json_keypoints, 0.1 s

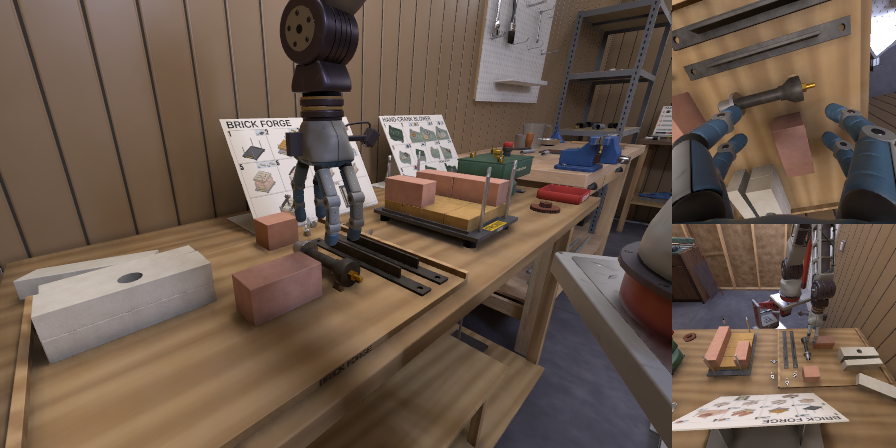R 661 -135 939, 0 0 -100, -72 69 0, 92, tips 18 -54 147, 18 54 147, -18 54 147, -18 -54 147. Base. Camera 501 288 1096, 30 -89 -34, -95 -32 -1
{"arm": {"points": [661.1, -134.9, 1058.8, 701.0, -174.0, 938.9, 620.3, -96.9, 938.8], "thumb": [18.4, -54.0, 146.9], "index": [18.4, 53.6, 146.7], "middle": [-18.4, 53.7, 146.8], "ring": [-18.4, -53.8, 146.7]}, "base": [0.0, 0.0, 0.000]}

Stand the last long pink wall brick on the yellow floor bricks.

{"arm": {"points": [687.3, -91.5, 1052.1, 732.6, -124.8, 932.2, 642.0, -59.1, 932.0], "thumb": [18.4, -53.9, 146.5], "index": [18.4, 53.8, 146.6], "middle": [-18.4, 53.2, 146.8], "ring": [-18.4, -53.8, 146.6]}}
